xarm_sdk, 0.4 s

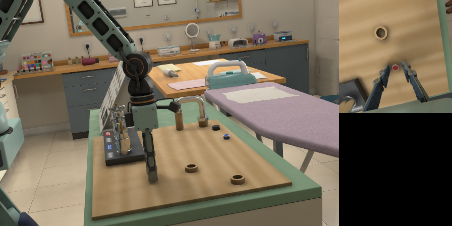R 468 -162 35, 1 0 -100, -6 -100 0, 41. Base. Camera 365 -1171 436, 16 96 -24, 98 -19 -10
arm.set_servo_cartesian([467.5, -162.4, 35.1, 179.8, -0.5, -3.2])
arm.set_gripper_position(253)
base.move(0.0, 0.0, 0.0)

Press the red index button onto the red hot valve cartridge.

arm.set_servo_cartesian([467.4, -162.4, 35.1, 179.8, -0.6, -3.2])
arm.set_gripper_position(74)
base.move(-0.1, 0.2, 0.0)
